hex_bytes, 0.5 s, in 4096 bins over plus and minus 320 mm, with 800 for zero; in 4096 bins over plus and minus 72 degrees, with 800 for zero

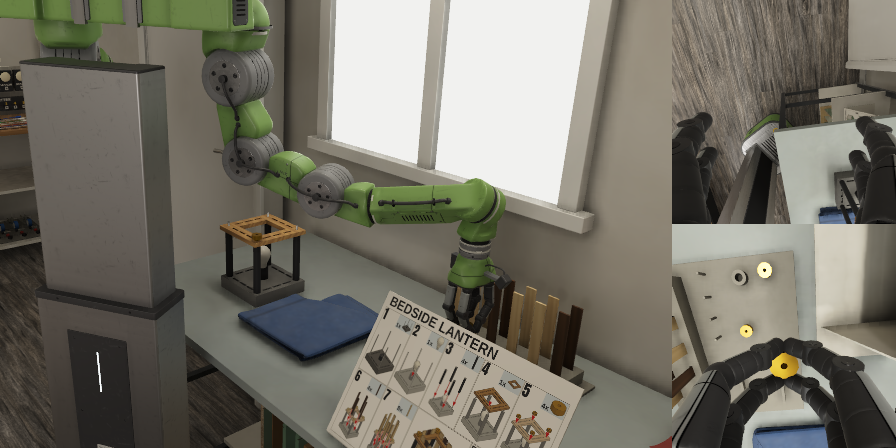R 284 623 1164, 1 100 0, -81 1 -59, 0, tips 18 -6 147, 18 7 147, -18 7 147, -18 -7 147. L -666 485 1902, 0 100 0, 85 0 52, 126, tips 18 74 147, 18 -74 147, -18 -74 147, -18 74 147. Base. Camera 826, 1 34 94, 100 -4 0

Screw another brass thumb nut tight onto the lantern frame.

5366F17388008025A5FFF8048307E58007B27D88007B17D98008487D9802801801800800800000800800800800800800800800800800800800800800800
